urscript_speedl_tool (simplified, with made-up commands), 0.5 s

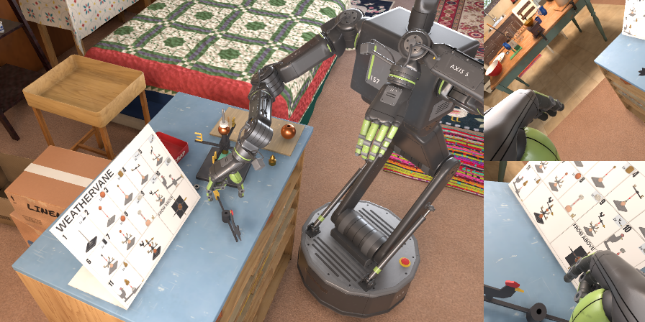R -59 958 858, 2 99 -12, -99 0 -16, 53, tips 15 -1 124, 15 89 125, 6 43 74, -10 40 66, -22 39 59. L 299 669 776, 0 100 0, 59 0 81, 96, tips 15 12 123, 21 -106 124, 4 -106 125, -13 -107 122, -28 -104 102. Base. Camera 1059, -1 69 72, 100 1 0

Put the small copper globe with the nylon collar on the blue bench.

right: speedl(in_tool([-0.109, -0.003, -0.215, 0.00, 0.10, -0.07]), a=5)
right: rq_move(169)
right: set_thumb([0.000, 0.030, 0.000])
right: set_index([0.000, -0.024, 0.000])
right: set_middle([0.000, 0.000, -0.005])
right: set_ring([0.000, 0.002, -0.004])
right: set_little([-0.001, 0.000, -0.005])
left: speedl(in_tool([0.001, 0.000, 0.000, 0.00, 0.00, 0.00]), a=5)
left: rq_move(0)
left: set_thumb([0.000, 0.000, 0.000])
left: set_index([0.000, 0.000, 0.000])
left: set_middle([0.000, 0.000, 0.000])
left: set_ring([0.000, 0.000, 0.000])
left: set_little([0.000, 0.000, 0.000])
set_base([0.000, 0.000, 0.000])
